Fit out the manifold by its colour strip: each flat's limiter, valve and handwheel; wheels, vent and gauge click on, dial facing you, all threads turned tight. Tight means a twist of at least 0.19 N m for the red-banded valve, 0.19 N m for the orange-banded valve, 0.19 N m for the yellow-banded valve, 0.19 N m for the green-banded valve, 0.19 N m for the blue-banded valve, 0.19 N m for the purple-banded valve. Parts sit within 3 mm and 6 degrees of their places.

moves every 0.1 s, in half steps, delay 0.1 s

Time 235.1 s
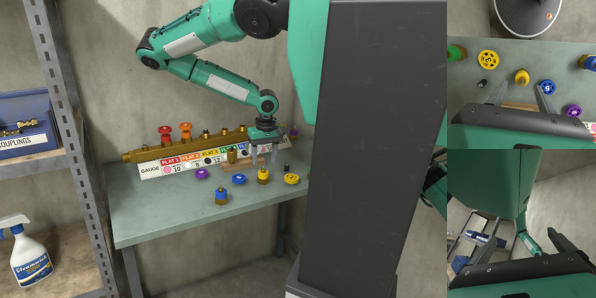C526 R577565418425440527558460571110e600583313 L531631486500600499404499473060e448533488

hold
hold
L499528496
L497558494
L499568496
L500558497
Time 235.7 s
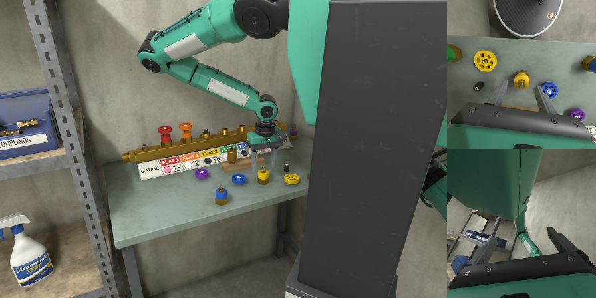C526 R577565418425440527558460571110e600583313 L530637486500600499404499474060e450536488

L500544497
L500528497
L500514497
hold
hold
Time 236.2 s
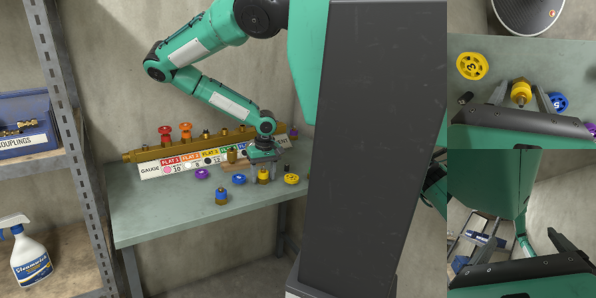C526 R577565418425440527558460571110e600583313 L530648486500600499404499474060e452542488

hold
L501498499501500499468
hold
L500498497500500500500
Le503496506
hold
